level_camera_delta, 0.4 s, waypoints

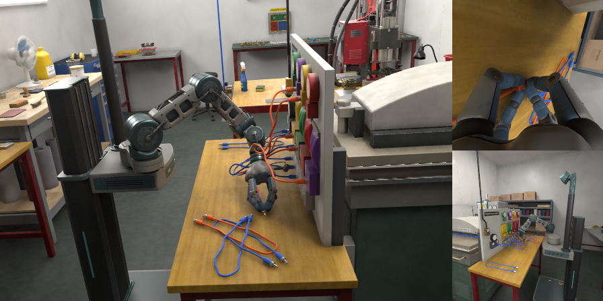R 77 697 1254, 2 69 -72, -69 -51 -51, 7, tips 0 -20 155, 12 0 157, 0 5 156, -19 0 155. Base. Camera 1522, -3 36 93, 100 7 0

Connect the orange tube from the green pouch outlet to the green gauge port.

R500500500500500500506t500497499i502500499m500503499r498500499 B500500500
